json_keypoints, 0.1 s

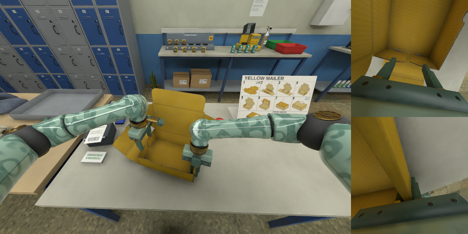R 385 -54 809, -33 3 -94, -21 -98 4, 10. L 485 178 869, 2 0 -100, -98 22 -2, 70. Base. Head 5 43. Camera 169 6 1322, 74 7 -67, 9 -100 0
{"right": {"points": [425.0, -57.5, 921.9, 388.2, -39.4, 808.1, 382.0, -68.6, 809.4]}, "left": {"points": [482.5, 177.8, 989.1, 440.7, 187.4, 868.3, 528.4, 167.9, 869.9]}, "base": [0.0, 0.0, 0.000], "head": [0.092, 0.742]}

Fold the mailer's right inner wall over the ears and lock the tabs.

{"right": {"points": [429.3, -53.2, 915.6, 386.7, -41.6, 803.3, 381.7, -67.2, 805.5]}, "left": {"points": [484.2, 178.2, 974.6, 440.0, 187.8, 854.4, 529.1, 168.0, 854.8]}, "base": [0.0, -0.2, 0.000]}
